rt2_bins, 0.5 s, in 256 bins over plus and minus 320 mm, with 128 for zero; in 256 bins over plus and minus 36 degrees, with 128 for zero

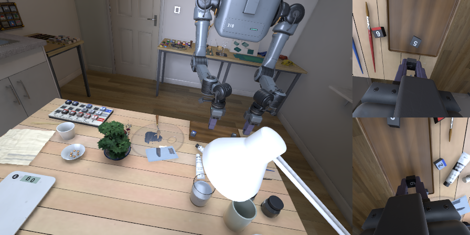R 475 -87 71, 1 1 -100, 100 -1 1, 24. L 468 109 71, 0 0 -100, -100 2 0, 24. Base. Camera 1204 -263 616, -80 -2 -59, -13 98 13

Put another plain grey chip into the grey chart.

0 128 128 128 128 128 128 254 128 128 128 128 128 128 255 128 103 129
